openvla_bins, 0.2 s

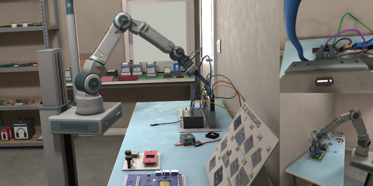R 368 -67 1989, 72 70 7, -8 18 -98, 17. Base. Camera 571, -5 -98 -22

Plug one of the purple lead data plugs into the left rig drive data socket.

128 128 128 128 128 128 61 128 128 128
